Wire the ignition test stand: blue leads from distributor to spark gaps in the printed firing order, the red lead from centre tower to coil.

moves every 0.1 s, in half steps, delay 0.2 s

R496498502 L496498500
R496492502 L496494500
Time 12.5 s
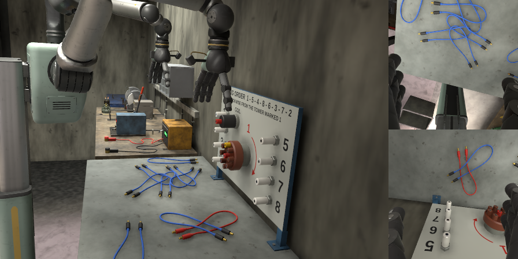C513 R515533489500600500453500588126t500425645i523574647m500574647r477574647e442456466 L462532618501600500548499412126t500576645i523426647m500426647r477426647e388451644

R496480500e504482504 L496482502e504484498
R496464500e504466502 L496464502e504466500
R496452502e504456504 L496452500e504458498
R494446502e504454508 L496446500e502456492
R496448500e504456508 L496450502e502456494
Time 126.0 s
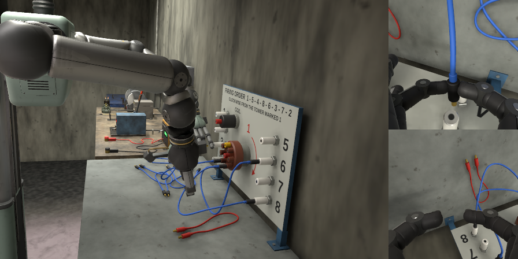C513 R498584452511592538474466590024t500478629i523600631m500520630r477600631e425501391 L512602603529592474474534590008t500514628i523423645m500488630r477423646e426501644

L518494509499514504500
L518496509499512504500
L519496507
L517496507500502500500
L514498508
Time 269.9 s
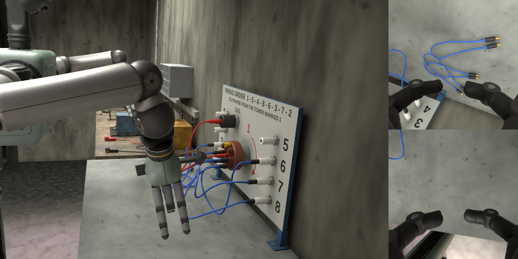C513 R487584427511592538525535410024t500479629i523603629m500520631r477603629e414525369 L430583635529592474474534591024t500522629i523398629m500480631r477399630e337525650

hold
hold
hold
hold
hold
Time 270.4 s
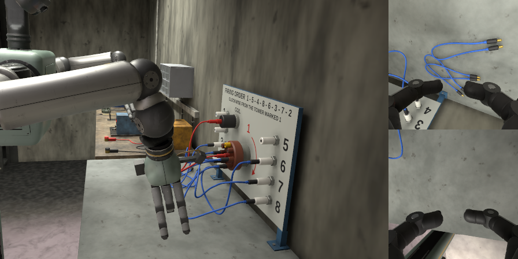C513 R487584427511592538525534409024t500479629i523603629m500520631r477603629e414525367 L430584635529592473474534590024t500522629i523398629m500480631r477399630e337525648

hold
hold
hold
L501514504500488506500
L502528507503474513500
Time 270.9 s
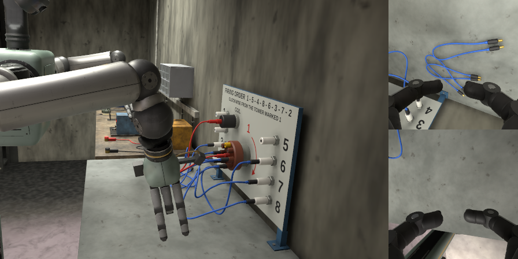C513 R487584426511592538525534409024t500479629i523603629m500520631r477603629e413525367 L430584634529592473474534590024t500522629i523398629m500480631r477399630e337525648

L506540510503462519500
L509546513504450522500
L508548515506446522500
L506548514509444521500
L507550512511442520500
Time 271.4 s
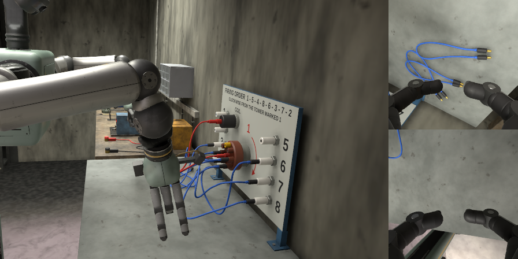C513 R487584426511592538525534409024t500479629i523603629m500520631r477603629e413525367 L431591636523595481451529582024t500522629i523398629m500480631r477399630e343523649

L507550512512440518500
L507548512512440516500e561492498
L507546510515442513500e564490495
L506546508516442511500
L504544507518442509500
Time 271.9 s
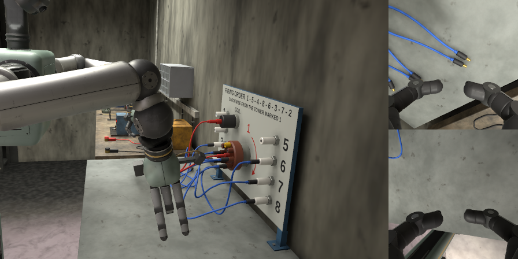C513 R487584426511592538525534409024t500479629i523603629m500520631r477603629e413525367 L433607641508600500408507539024t500522629i523398629m500480631r477399630e357521649

L504544507521440506500
L505544505522442504500
L503544505522442502500e569496482
L503542505523444500500e573496477
L503542503525446499500e569510476
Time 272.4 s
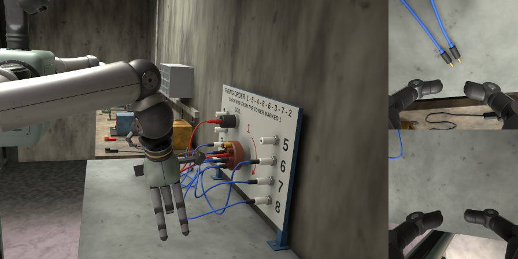C513 R487584426511592538525534409024t500479629i523603629m500520631r477603629e413525367 L435619643494598519401497484024t500522629i523398629m500480631r477399630e375522647

L499544502523450498500e565526475
L499544502518464497500e553528475
L498540501511480497500e534522482
L496524501
L498504499501498498500
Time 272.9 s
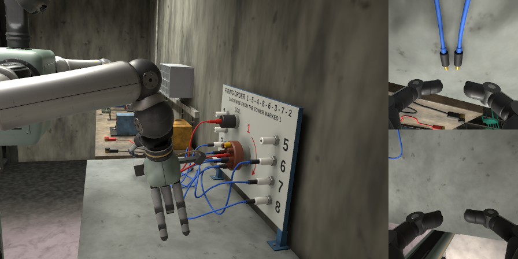C513 R487584426511592538525534409024t500479629i523603629m500520631r477603629e413525366 L436630645483593533418505443024t500522629i523398629m500480631r477399630e392525640

hold
L498498499500500500500
L498502501
L491520504499502498500
L485538508495502496500
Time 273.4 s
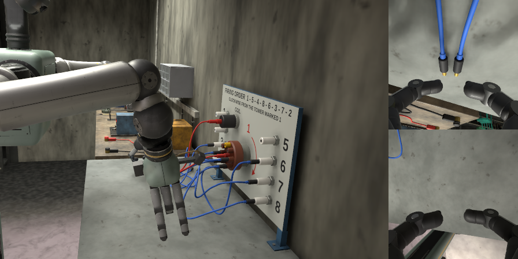C513 R487584426511592538525534410024t500479629i523603629m500520631r477603629e413525366 L436635645482592535421508439024t500522629i523398629m500480631r477399630e394527639

L483542508495502496500
L484534504495502496500
L483522495
L480510488
L480504484
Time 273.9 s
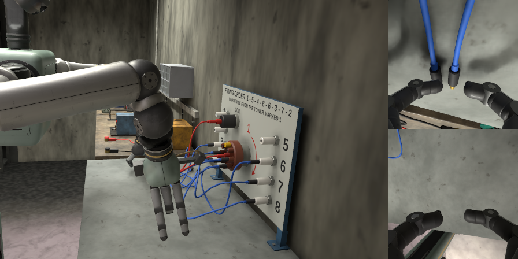C513 R487584426511592538525534409024t500479629i523603629m500520631r477603629e413525366 L433643646484593532421507440024t500522629i523398629m500480631r477399630e390531641

L480504484
L484512489
L491518495
L494514498
L498506499
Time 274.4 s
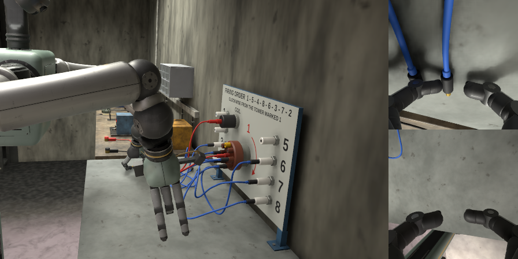C513 R487584426511592538525534410024t500479629i523603629m500520631r477603629e413525366 L428646643485593532421508440024t500522629i523398629m500480631r477399630e388532642

Lt500501502
hold
Lt500501502m500502500
Lt500497502m500505500
hold
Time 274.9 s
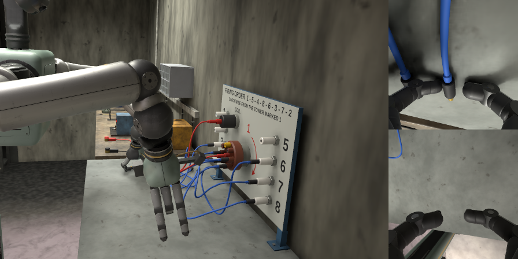C513 R487584426511592538525534410024t500479629i523603629m500520631r477603629e413525367 L428647642484594532420507440023t500520627i523398629m500480631r477399630e388533642

Lm500505500
Lt500498502m500505500
Lt500498501m500505500
Lt500498501m500505500
Lt500502501m500501499
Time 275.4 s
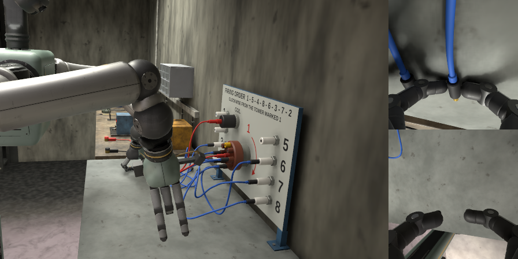C513 R487584426511592538525534410024t500479629i523603629m500520631r477603629e413525367 L428647642484594532420507440013t500518628i523398629m500486631r477399630e388533642

Lt500495498i500503503m500511493r500501500
Lt500488493i500505505m500521485r500503503
Lt500483490i500506505m500526479r500506505
Li500506505m500524482r500506505
Lt500482490i500506505m500525482r500507505
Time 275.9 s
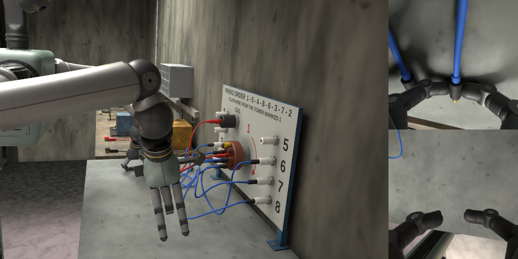C513 R487584426511592538525534410024t500479629i523603629m500520631r477603629e413525367 L428647642484594532421507440008t500517627i523399631m500491628r477402633e388533642

Li500506505
Lr500504503
L498498501i500508506
L498472499
L498440491i500508506m500526481e495468505
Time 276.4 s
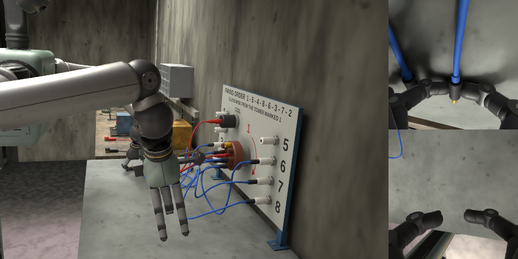C513 R487584426511592538525534410024t500479629i523603629m500520631r477603629e413525367 L428647642485594532421508440007t500516627i523401633m500490629r477412641e388533642

L505418466498506499500t500484490i500507504m500525483e497458503
L510406441494516500500t500487492i500507504m500520487r500501500e501452498
L512404428491524502500t500485491i500506504m500523484e505440497
L511404424489528501500t500484490i500507504m500525482e508430492
L513406423488532499500t500483488i500505502m500526480r500504502e508428488
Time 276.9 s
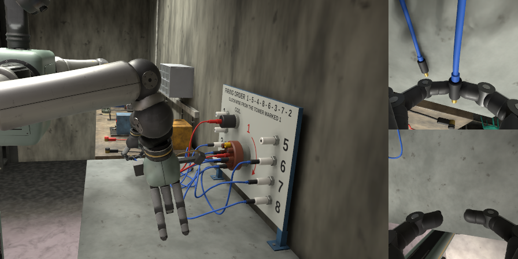C513 R487584426511592538525534409024t500479629i523603629m500520631r477603629e413525366 L430631635487594530417507444007t500515627i523413640m500490630r477412640e386524643

L513408423488536499500i500501501r500506503e507424483
L513408423488538499500i500502501r500506503e506422479
L511408422488538497500i500502501m500526481r500505502e503424476
L512410420489540495500t500483489i500499499r500504502e498434479
L514412421489542495500i500499499r500504502e497430472
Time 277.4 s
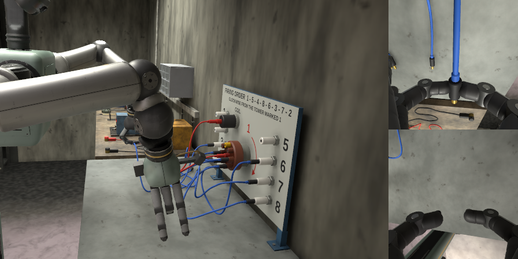C513 R487584426511592538525534410024t500479629i523603629m500520631r477603629e413525367 L435603611499598522403504476007t500515627i523419644m500490629r477418643e387504639

L514414419489544495500e496432470
L515414417490544493500i500502501e493444471
L517416417490544497500
L516416419489544501500i500503501
L519416418487544503500
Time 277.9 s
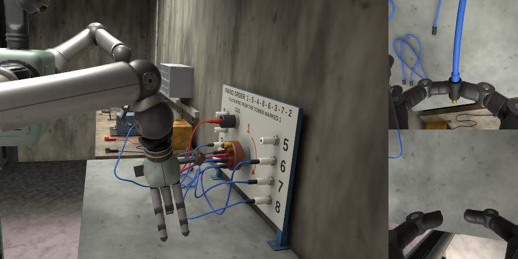C513 R487584426511592538525534410024t500479629i523603629m500520631r477603629e413525367 L439578588511599511402509517007t500515627i523419644m500490630r477422645e385485632

L519418416487546503500
L526426414488548499500e517462461
L537436411489552495500e524466459
L557466414489556487500e537486463
L576500421492554477500e553512473
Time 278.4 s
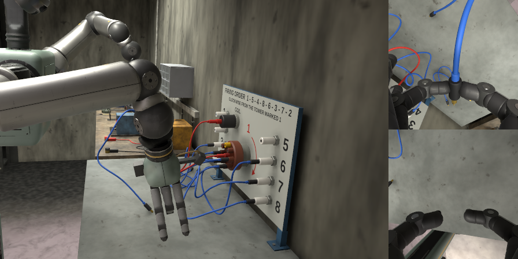C513 R487584426511592538525534409024t500479629i523603629m500520631r477603629e413525367 L446557563513599496419513557007t500515627i523422645m500490630r477423645e388474623

L586532439497546472500
L587558456500540469500
L586570466503532468500
L588576468503526468500
L589574471504518472500e562546470
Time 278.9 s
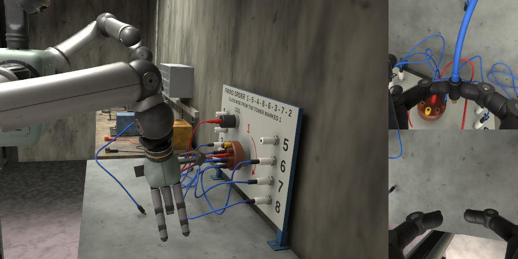C513 R487584426511592538525534409024t500479629i523603629m500520631r477603629e413525367 L469562545530594484458528586007t500515627i523422645m500490630r477423645e402476614

L592572476504510478500e563546459
L598568484504504487500e564550456
L604562493e558550454
L609550505499498496500e552552454
L606538515499498498500e543548458
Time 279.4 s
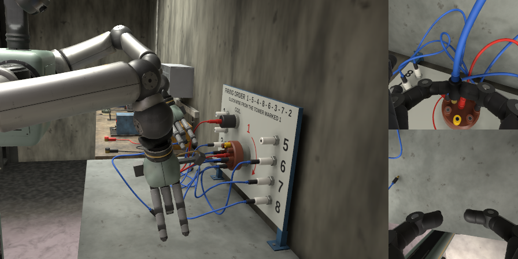C513 R487584426511592538525534409024t500479629i523603629m500520631r477603629e413525366 L493580537544588483474530592007t500515627i523422645m500490630r477423645e419488605

L588524520e533538463
L563514520
L531506515
L506500508t500484489i500501500m500524484
L497498503t500486490i500502501m500522486r500501500
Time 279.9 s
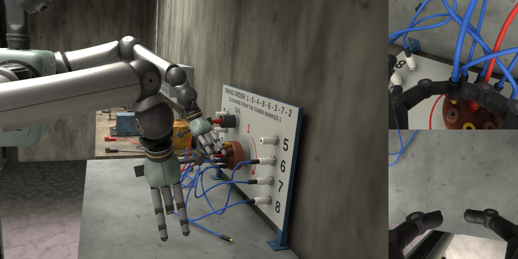C513 R487584426511592538525534409024t500479629i523603629m500520631r477603629e413525366 L520589540545588483474531592007t500515627i523422645m500490630r477423645e429499594

Lt500489493i500504502m500517491r500503501
Lt500492495m500511495r500503501
Li500501500m500512494r500501500
Li500499499r500499500
L495498503
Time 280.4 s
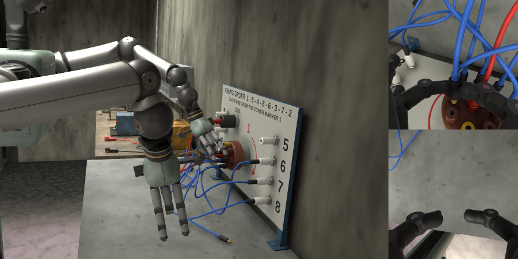C513 R487584426511592538525534410024t500479629i523603629m500520631r477603629e413525366 L520589540545588483474531592008t500515628i523425647m500489631r477425646e430500594

hold
Li500498500r500499499
hold
hold
hold
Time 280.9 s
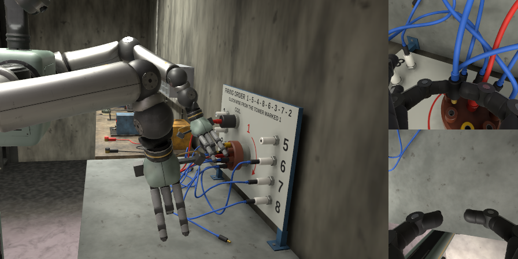C513 R487584426511592538525534410024t500479629i523603629m500520631r477603629e413525366 L520589541545588484474531592008t500515627i523423645m500489631r477424646e430500594

L503496505498504506500
L510494507497508512500
L516492511496510515500
L520490512495512519500
L520490512495510517500
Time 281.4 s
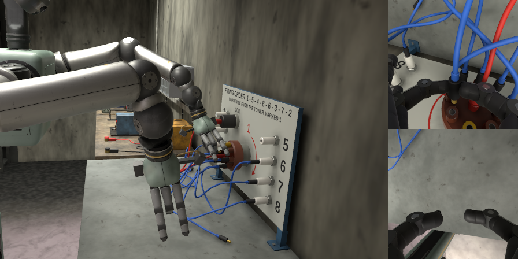C513 R487584426511592538525534410024t500479629i523603629m500520631r477603629e413525366 L521589541541589481475531592008t500515627i523423646m500489631r477423645e430500592

L518492509497508512500
L516494509498504506500
L514496508499502502500
L513496506
L513498506
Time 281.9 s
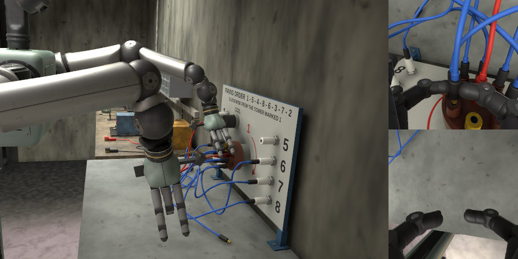C513 R487584426511592538525534410024t500479629i523603629m500520631r477603629e413525366 L527587544527593475479531593008t500515627i523423646m500489631r477423645e434503584

L510498507t500490494i500500499m500516490
Lt500489493m500519488r500499500
Lt500487492m500521485
Lt500485491i500499500m500524483
Lt500483489m500527480
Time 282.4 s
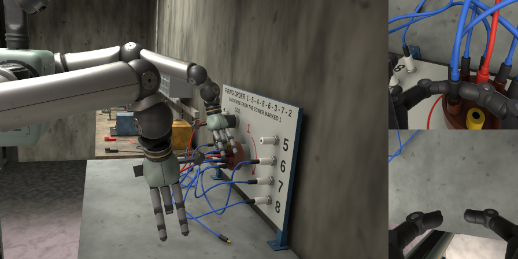C513 R487584426511592538525534410024t500479629i523603629m500520631r477603629e413525367 L529587544527593475479531593008t500515627i523423645m500490631r477422645e436505580

L505496505t500483488
L509494507
L514494508m500526480
L518496509
L520496510t500483489m500527478
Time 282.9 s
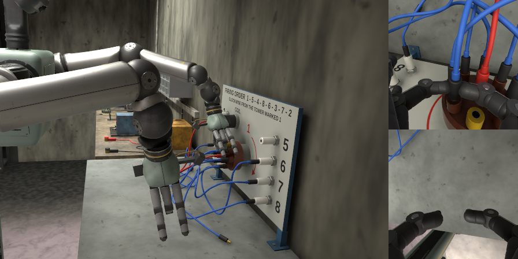C513 R487584426511592538525534410024t500479629i523603629m500520631r477603629e413525367 L530587544526593475479531593007t500515627i523422645m500490630r477422645e436505579

L524496511
hold
L516494509
hold
hold
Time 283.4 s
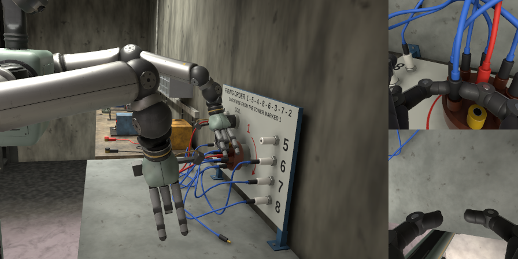C513 R486584426511592538525534410024t500479629i523603629m500520631r477603629e413525367 L531587544526593475479531593007t500515627i523422645m500490630r477422645e437507576

L507496506t500485491m500524482
L497498503500500500500t500493496m500513493
Lt500500499m500501500
L497498503t500501500m500501500
Lm500500499
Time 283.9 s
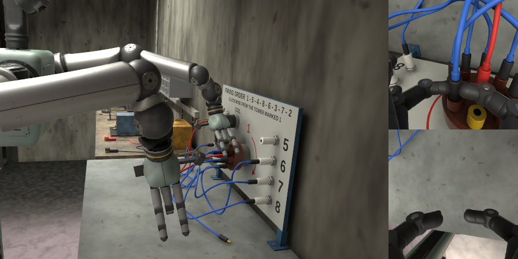C513 R487584426511592538525534410024t500479629i523603629m500520631r477603629e414525367 L531587544526593475479531593007t500515627i523422645m500490630r477422645e436506578

Lt500501500m500500499
L498500501t500502500m500499500
Lt500506500i500495498m500494500r500496498
Lt500508501i500486492m500491500r500487493
Lt500506501i500486492r500486492
Lt500501501i500487491m500496500r500487492
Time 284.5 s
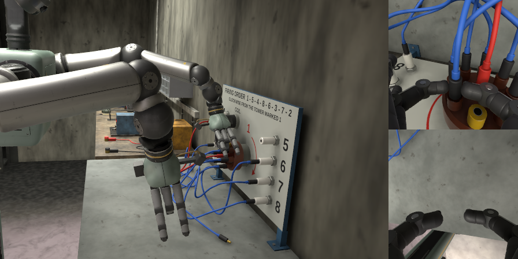C513 R487584426511592538525534410024t500479629i523603629m500520631r477603629e413525366 L531587544526593475479531593014t500519627i523421645m500487630r477421645e436506578

Lt500498501i500488491r500488491
Li500490493r500490492
Lr500493494
L495498503i500497498r500496497
L495496503
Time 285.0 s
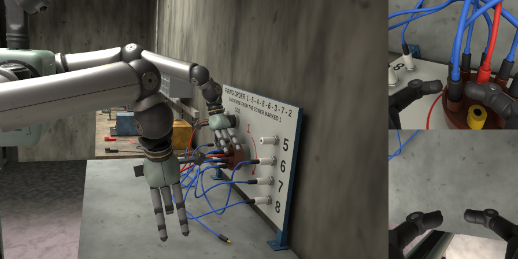C513 R487584426511592538525534410024t500479629i523603629m500520631r477603629e413525366 L531587544526593475479531593025t500522629i523400632m500480630r477402632e436506578

hold
hold
hold
L476492497
L455486496
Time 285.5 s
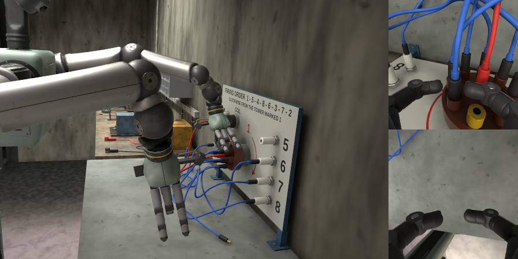C513 R487584426511592538525534410024t500479629i523603629m500520631r477603629e413525366 L531587545526593475479531593024t500522629i523398630m500480630r477397629e436506578

L437476495e476462549
L425472492e471460552
L424472489e470466548
L428474490e472472540
L444480493
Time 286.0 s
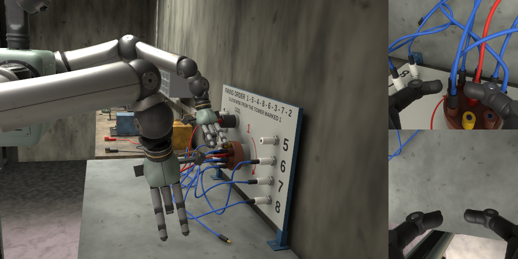C513 R487584426511592538525534410024t500479629i523603629m500520631r477603629e413525366 L517582542527593475479531593024t500522629i523398629m500480630r477397629e431498590

L458486495
L476492497
hold
hold
hold
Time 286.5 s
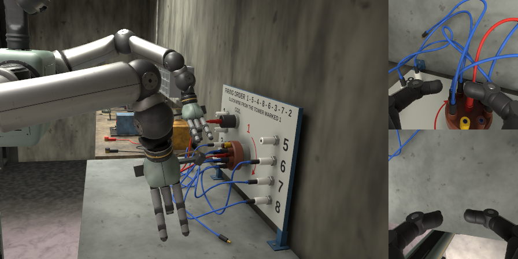C513 R487584426511592538525534410024t500479629i523603629m500520631r477603629e413525366 L506579540526593475479531593024t500522629i523398629m500480630r477397629e425492598

hold
L495498505
L493498509
L491498516498500501500
L487500525496500501500e493514527
L482502534494500500500e489522539
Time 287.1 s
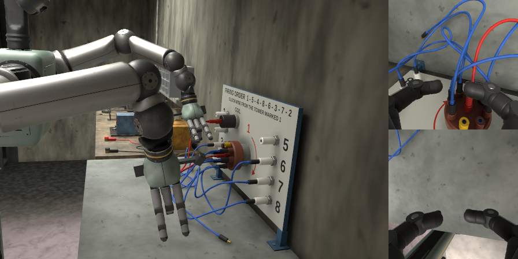C513 R487584426511592538525534410024t500479629i523603629m500520631r477603629e413525366 L506579541526593475479531593024t500522629i523398629m500480630r477397629e424492599

L480502542493500502500e486526542
L476500549493500502500e480528549
L470500556491500502500e472530557
L466502563491502502500e464534561
L462504570491502502500e460540562
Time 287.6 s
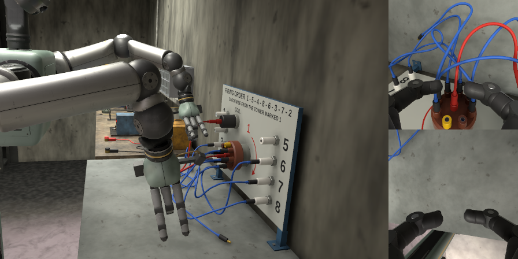C513 R487584426511592538525534410024t500479629i523603629m500520631r477603629e413525366 L501579551524592470478535591024t500522629i523398629m500480630r477397629e420498611

L458502578491500502500e451540563
L451504586492498500500e443540563
L446506589494498498500e435544563
L441504592494500498500e428542559
L435504594496500499500e420538555
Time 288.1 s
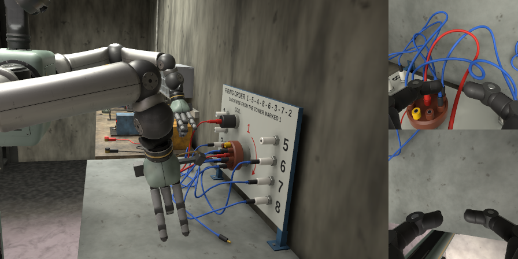C513 R487584426511592538525534410024t500479629i523603629m500520631r477603629e413525366 L491581571524590463478542588024t500522629i523398629m500480630r477397629e406508629

L430506597499498498500e416536547
L426506594501498498500e414534542
L422506593501498498500e411534536
L422506588503496497500e410526527
L419506583505496497500e412520517
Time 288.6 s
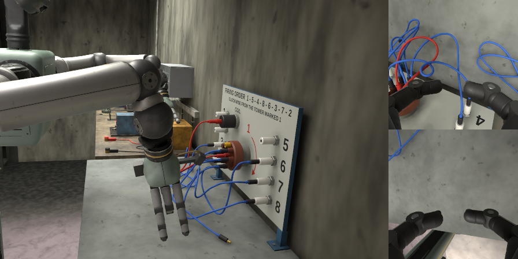C513 R487584426511592538525534410024t500479629i523603629m500520631r477603629e413525366 L473582597526588461478545586024t500522629i523398629m500480630r477397629e382518644

L416502578506498500500e415516516
L416502572506498500500e419512507
L422502565508498500500e427506502
L426500556508498500500e436506499
L433498546508498500500
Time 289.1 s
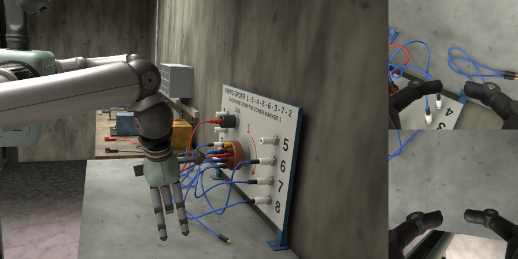C513 R487584426511592538525534410024t500479629i523603629m500520631r477603629e413525367 L453584617529589465477543587024t500522629i523398629m500480630r477397629e356524649

L442500538508498502500
L452498530506498502500
L463498523504498501500
L473498515
L486498506502500501500
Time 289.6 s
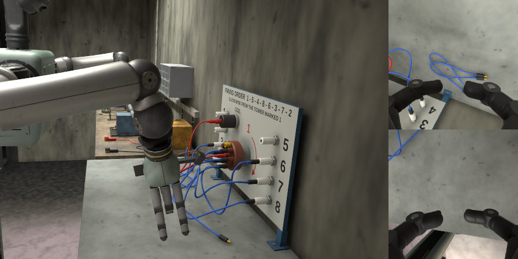C513 R487584426511592538525534409024t500479629i523603629m500520631r477603629e413525367 L433584632530591472475536590024t500522629i523398629m500480630r477397629e340525648

hold
hold
hold
hold
hold
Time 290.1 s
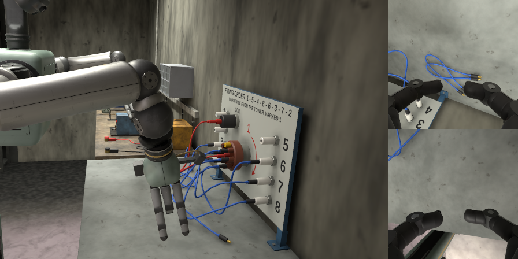C513 R487584426511592538525534409024t500479629i523603629m500520631r477603629e413525367 L430584634529592474474534590024t500522629i523398629m500480630r477397629e337525648

L499500498
hold
hold
R504514522498506501500
R514532547493512504500
R522550570488520507500 L498498499
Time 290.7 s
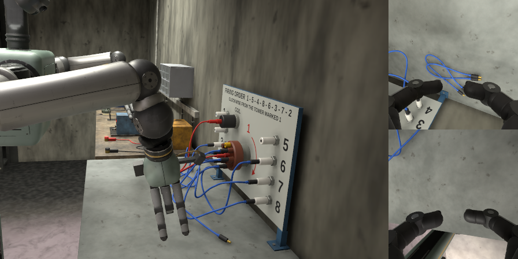C513 R487584427511592538524534409024t500479629i523603629m500520631r477603629e413525367 L430584634529592474474534590024t500522629i523398629m500480630r477397629e337525648

R529562589484528506500
R529566597482532505500
R528568599482536505500
R530568602480540505500e618504599
R529570604479540502500e617486624 Le501500502
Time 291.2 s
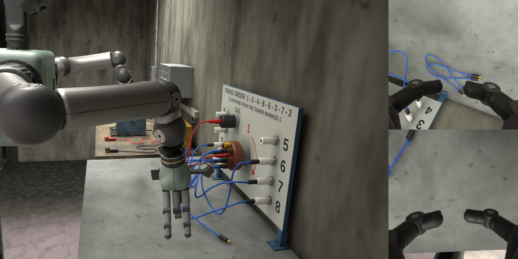C513 R494601449513597522500522402024t500479629i523603629m500520631r477603629e434525377 L430584634529592474474534590024t500522629i523398629m500480630r477397629e337525648

R533566598479540500500e605480639
R538566596478542498500e593490657
R550566591478542496500e577502673
R562564584481540495500e555510675
R572558568483536493500e535526667 Le508504502
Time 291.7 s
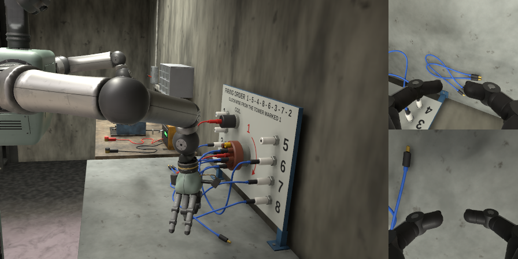C513 R505620476515599496463502407024t500479629i523603629m500520631r477603629e463524412 L430584634529592474474534590024t500522629i523398629m500480630r477397629e336524648

R576548554485530494500e514528660
R568536538489520495500e501528637
R558524522495510495500
R537512510499504496500
R513502499t500499501
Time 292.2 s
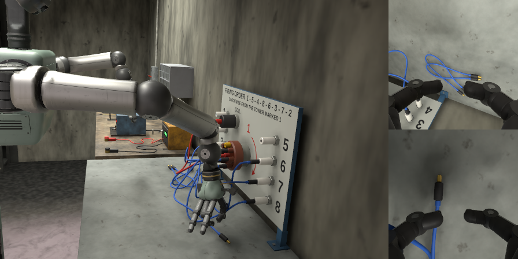C513 R523633491515596478439492421024t500479628i523603629m500520631r477603629e471529455 L430584634529592474474534590024t500522629i523398629m500480630r477397629e336524648

hold
hold
R498498499500502500500
hold
R499498498
